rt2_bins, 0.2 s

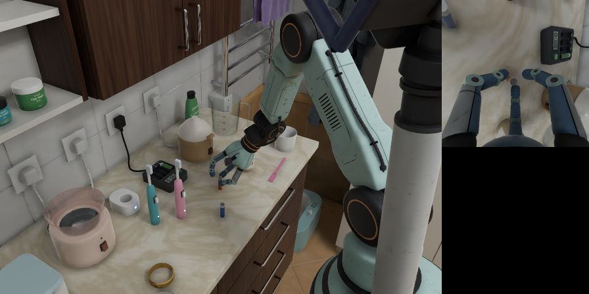R 467 -176 53, 51 27 -82, 77 -56 29, 28, tips 0 -22 147, 19 11 146, -19 11 146. Camera -40 613 814, 44 -69 -57, -84 -54 0

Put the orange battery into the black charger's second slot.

0 128 128 128 128 128 128 223 128 131 129 127 127 129 130 127 129
